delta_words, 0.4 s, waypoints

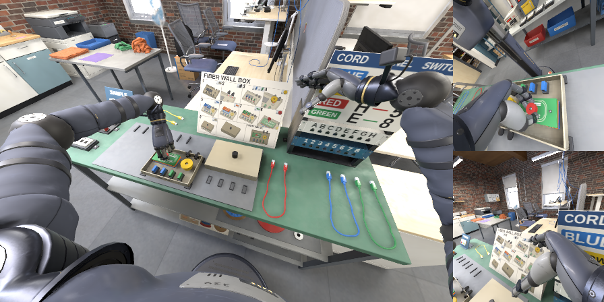R 225 232 422, -70 66 27, 9 -30 95, 96, tips 15 -12 123, 21 106 124, 4 106 125, -13 107 122, -28 104 102. L -266 510 418, 1 100 0, -27 0 96, 18, tips 19 -29 124, 24 -63 126, 6 -61 125, -10 -43 56, -22 -42 51. Base. Camera 565, 0 76 65, 100 0 0

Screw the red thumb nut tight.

R right 1 L right 1 ccw 1 tipleft 1 open 4t500502500i500497500m500498500r500500500l500500500 B500500500
